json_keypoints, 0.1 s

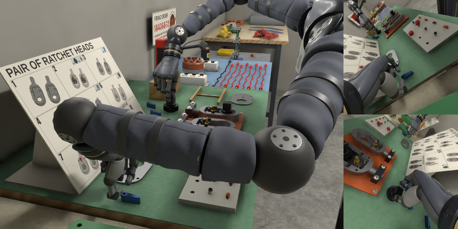R 521 -91 53, 0 0 -100, 9 100 0, 10, tips 15 29 124, 17 63 125, 6 43 71, -10 40 62, -21 39 56. L 460 432 23, -1 0 -100, 5 100 0, 13, tips 18 -27 106, 17 -67 108, 7 -43 74, -10 -40 66, -22 -39 59. Base. Camera 195 964 422, 27 -89 -37, -96 -29 0
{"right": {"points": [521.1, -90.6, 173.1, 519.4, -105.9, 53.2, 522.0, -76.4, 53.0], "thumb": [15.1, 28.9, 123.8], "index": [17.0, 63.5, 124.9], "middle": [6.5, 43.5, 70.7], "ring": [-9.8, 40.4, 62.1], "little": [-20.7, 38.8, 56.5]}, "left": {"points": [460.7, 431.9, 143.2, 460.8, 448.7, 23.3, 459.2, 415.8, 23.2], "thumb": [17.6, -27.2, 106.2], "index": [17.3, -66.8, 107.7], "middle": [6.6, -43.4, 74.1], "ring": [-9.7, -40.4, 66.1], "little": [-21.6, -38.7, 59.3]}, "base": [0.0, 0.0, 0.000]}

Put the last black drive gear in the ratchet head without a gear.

{"right": {"points": [520.5, -90.8, 174.8, 519.2, -101.2, 54.8, 520.9, -81.3, 54.8], "thumb": [17.1, 48.8, 117.8], "index": [19.1, 44.1, 117.5], "middle": [6.5, 43.5, 67.7], "ring": [-9.8, 40.4, 59.4], "little": [-19.9, 38.8, 54.1]}, "left": {"points": [460.5, 431.8, 143.4, 460.6, 448.8, 23.4, 458.9, 415.7, 23.3], "thumb": [16.8, -27.1, 107.1], "index": [17.0, -66.8, 107.6], "middle": [6.6, -43.4, 74.2], "ring": [-9.7, -40.3, 65.4], "little": [-21.4, -38.7, 59.4]}}
